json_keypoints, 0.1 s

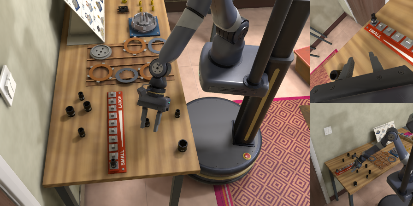R 369 480 92, 9 68 -73, 96 -26 -12, 42. Base. Camera 280 1109 1045, 7 -61 -79, -99 -12 1
{"arm": {"points": [358.0, 398.4, 179.8, 339.2, 487.7, 95.8, 398.9, 471.4, 88.3]}, "base": [0.0, 0.0, 0.000]}

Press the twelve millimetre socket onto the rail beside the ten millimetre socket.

{"arm": {"points": [326.9, 359.7, 178.2, 309.9, 449.8, 94.8, 369.7, 433.7, 88.4]}, "base": [-0.2, 0.0, 0.000]}
